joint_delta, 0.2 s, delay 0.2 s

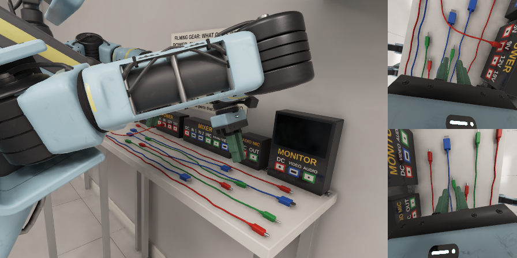R joints 141 38 -112 104 -88 95 -40, 519 -262 81, 7 -36 -93, -98 -19 0, 18. L joints 144 22 -119 92 -75 92 -24, 529 187 78, -3 36 -93, 100 9 0, 20. Torso joints 380. Base. Camera 17 -624 309, 66 71 -25, 74 -67 5

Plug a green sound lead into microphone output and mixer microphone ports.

R456500482506465472533500 L456512478514458463514500 B500500500
